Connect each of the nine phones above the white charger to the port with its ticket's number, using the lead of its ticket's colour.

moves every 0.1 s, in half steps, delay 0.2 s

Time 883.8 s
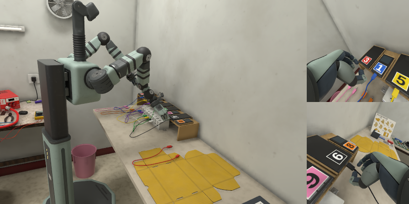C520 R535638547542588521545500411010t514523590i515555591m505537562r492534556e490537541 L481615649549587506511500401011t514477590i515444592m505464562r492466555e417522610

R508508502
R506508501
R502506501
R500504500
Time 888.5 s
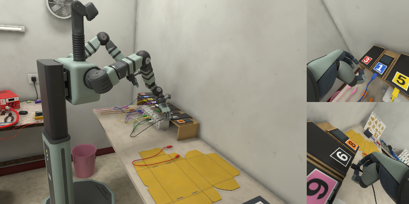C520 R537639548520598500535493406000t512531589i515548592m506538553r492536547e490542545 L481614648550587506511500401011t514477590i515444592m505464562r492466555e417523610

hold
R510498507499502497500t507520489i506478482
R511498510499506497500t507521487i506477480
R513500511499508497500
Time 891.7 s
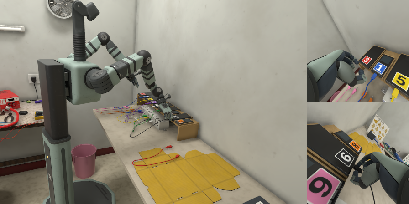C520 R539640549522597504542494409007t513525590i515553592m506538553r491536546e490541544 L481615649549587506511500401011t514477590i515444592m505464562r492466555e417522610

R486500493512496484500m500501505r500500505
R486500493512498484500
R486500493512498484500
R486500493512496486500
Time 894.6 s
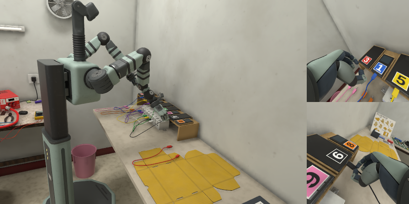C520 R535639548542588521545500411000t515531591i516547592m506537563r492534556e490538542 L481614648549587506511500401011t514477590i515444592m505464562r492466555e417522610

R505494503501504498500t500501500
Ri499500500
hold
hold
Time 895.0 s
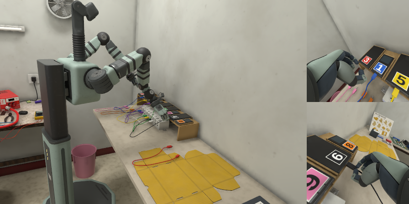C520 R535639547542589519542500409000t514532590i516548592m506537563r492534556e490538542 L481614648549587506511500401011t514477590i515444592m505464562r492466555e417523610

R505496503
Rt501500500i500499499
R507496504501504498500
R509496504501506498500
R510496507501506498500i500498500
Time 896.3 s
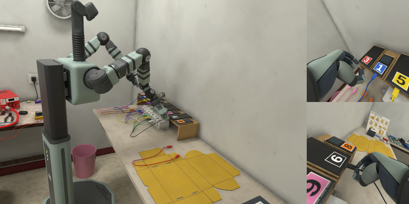C520 R536638547544588517537500407000t513534589i515548591m506537559r492534553e490538542 L481614648549587506511500401011t514477590i515444592m505464562r492466555e417523610

Rt502505497i501493497r500500498
R513502511503502499500m500500497r500500498
R512502508503504499500t502504498r500500498
R512498508501504498500i501494498m500500498r500501498
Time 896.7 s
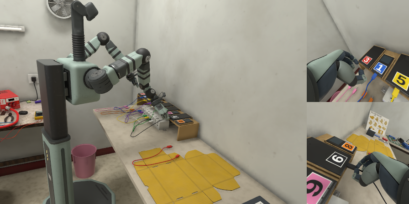C520 R536638548543589516535499406000t513534589i515548591m506537556r492534550e490539543 L481614649549587506511500401011t514477590i515444592m505464562r492466555e417523610

R513498511501504498500m500501498r500501498
R516500512501506498500i501495498
R516498512501506498500t502503499r500501499
R517498511
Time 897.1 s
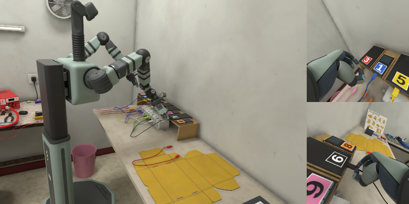C520 R536639548544589514531500405000t513534589i515548591m506538553r492535548e490540543 L481614648550587506511500401011t514477590i515444592m505464562r492466555e417523610

Rt502503499i501493498
Rt502504498
Ri501493497
hold
R513498506503492499500
R507498504503484499500
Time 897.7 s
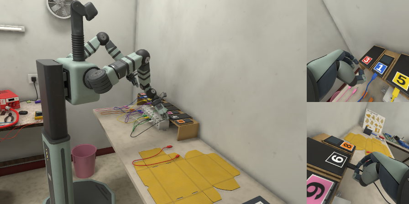C520 R536639548544589513529499404000t513535589i515549591m506538553r492536547e490541544 L481614648550587506511500401011t514477590i515444592m505464562r492466555e417523610

R501498498501480498500i501492497
R497498496501482498500
R496498498503488499500t502501499i501496498m500499502r500500501
Rt501495500i500502500m500498506r500499504
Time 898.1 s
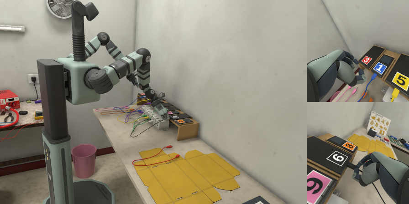C520 R536639548543588518539500408000t514534589i515548591m506538553r492536547e490539543 L481615649549587506511500401011t514477590i515444592m505464562r492466555e417523610

Rt500491502i499506501m499500507
Rt500491502i499507501m499500508r500498506
Rt500493502i499506501m500500502r500499505
Rt500497500i500502500m500500502
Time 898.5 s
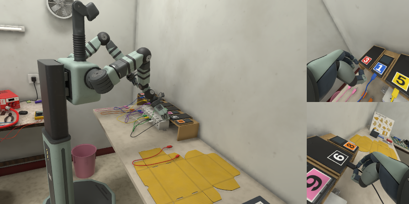C520 R536638548543588521542501409002t514529590i515551591m505537559r492535551e490537542 L481615649549587506511500401011t514477590i515444592m505464562r492466555e417522610

Rm500500501
R496496498
R489488495
R484480492
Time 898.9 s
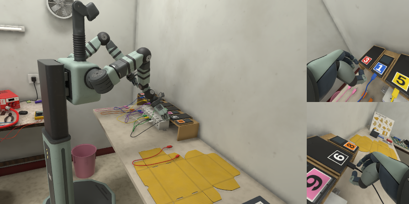C520 R536638548543588521542501409008t514524591i515555592m505537562r492534555e490537542 L481615649549587506511500401011t514477590i515444592m505464562r492466555e417522610

R479464489
R475452488 L496500498
R473446487 L491510491500496504500
R473448487 L487524482498492508500
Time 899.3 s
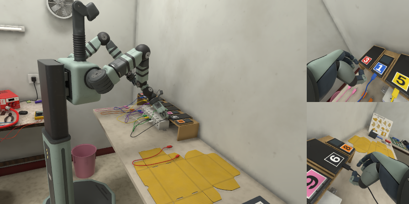C520 R532633547543588521543500409008t514524591i515555592m505537562r492534555e488533540 L481615649549587506511500401011t514477590i515444592m505464562r492466555e417522610

R478456487 L480538472498488513500
R483466489t500498500i500502500 L475550465498484517500
R492482494t500496500i499504500 L471562459496480522500
R496494498 L470572458493476523500
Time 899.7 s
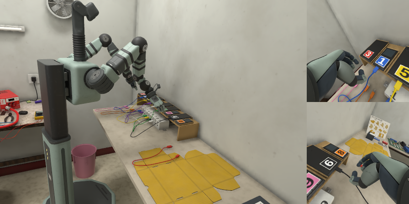C520 R527623544543588521543501410008t514524591i515555592m505537562r492534555e484523535 L478620645544590508517500401011t514477590i515444592m505464562r492466555e421525607

L474578462493476523500
L480582468493478523500e543580499
L484582479491478522500e537590507
L490580488490480520500e530592506
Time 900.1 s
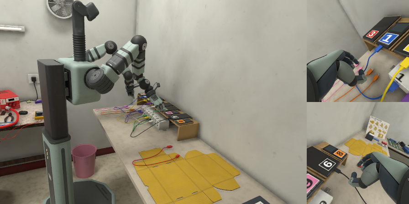C520 R527621543543588521542501409014t514521591i514558592m505537562r492534555e483521534 L472636637527596509533500406011t514477590i515444592m505464562r492466555e431536602

L496570496494486513500e521584506
L498558499497492505500
L498544499
L496530498
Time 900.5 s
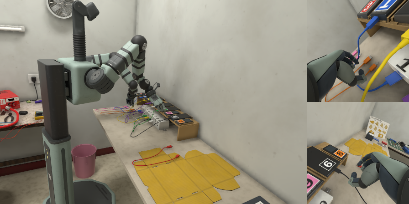C520 R527621544543588520542501409014t514521591i514559592m505537562r492534555e483521534 L470653634511599506546500411011t514477590i515444592m505464562r492466555e437554604

L496514500
hold
hold
hold
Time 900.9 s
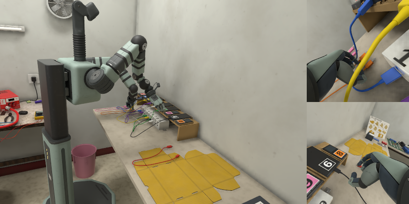C520 R527621543543588520542501409014t514521591i514559592m505537562r492534555e483521534 L470661633510599506547500412011t514477590i515444592m505464562r492466555e439561603

hold
L498500499
L497500501
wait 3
L505502503502496496500
L513504504504492493500
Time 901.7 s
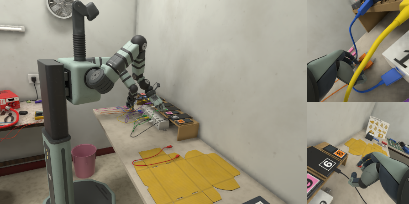C520 R527621544543588520542500409014t514521591i514559592m505537562r492534555e483521534 L470661634511599506547500412011t514477590i515444592m505464562r492466555e439561604

L515510505504490491500
L517514506507490490500
L510516503505494494500
L502514501
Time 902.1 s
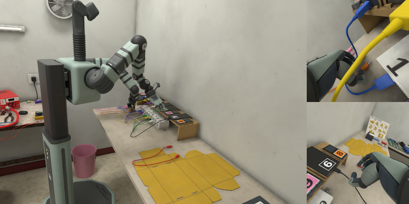C520 R527621543543588520542500409014t514521591i514559592m505537562r492534555e483521534 L472662635514599509552500414011t514477590i515444592m505464562r492466555e439564603

L499508497i499500500
L500506496
L501508494498500499500
L500508491
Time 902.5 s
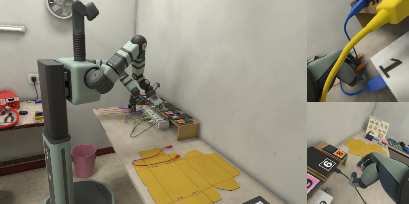C520 R527621543543588521542501409014t514521591i514559592m505537562r492534555e483521534 L474664635517598512554501416011t514477590i514443591m505464562r492466555e440568601

L501510489
L500512491
L499512493t500497500i500504500e498514504
Lt500495500e499514506
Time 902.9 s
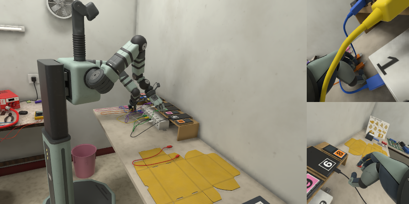C520 R527621543543588521542501409014t514521591i514559592m505537562r492534555e483521534 L475665635517598513554502416012t514477590i514442592m505464562r492466555e440569600

Lt500496500i500505500
Li500504500
L499512497i500504500
Li500504501
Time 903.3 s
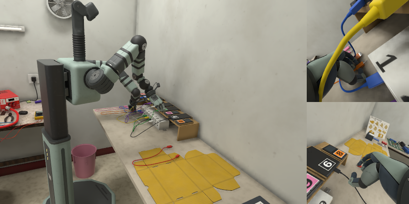C520 R527621543543588521542501409014t514521591i514559592m505537562r492534555e483521534 L475665634517598513554502416006t514473590i515446591m505464562r492466555e440570600

Lt500499500i500504501
Lt500498501i500504501
Lt500501500i500501500
Lt501498499i501503498m500500499r500500499
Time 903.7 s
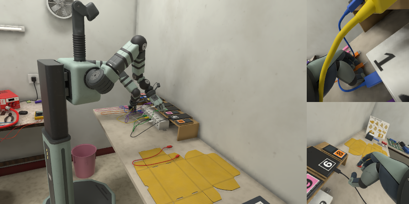C520 R527621543543588520542501409014t514521591i514559592m505537562r492534555e483521534 L475666634517598512554501416003t514473590i515450592m505464562r492466555e440570600

Lt501495498i501505497m500500497r500500497
Li501505498
Lm500500497
Lm500500497r500500498
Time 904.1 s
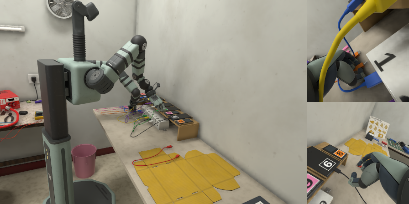C520 R527621543543588520542501409014t514521591i514559592m505537562r492534555e483521534 L475666634517598512554500416002t515472589i516451591m505464560r492466553e440570600

hold
hold
Lm500500497r500500498
hold
hold
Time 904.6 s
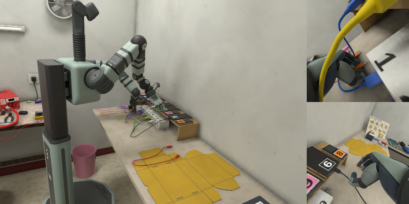C520 R527621543543588521542501409014t514521591i514559592m505537562r492534555e483521534 L475666634517598512554500416002t515472589i516451591m505464557r492466551e440570600

R498496508496514507500 L496488498t500493498i501507497m500499498r500499498
R496492516494526513500 L495470497t501491497i502509496
R496492522493530514500 L483454503500502500500t500492497i501508496
R495490520495532515500 L467448504500508500500t500495498i500506497r500499499
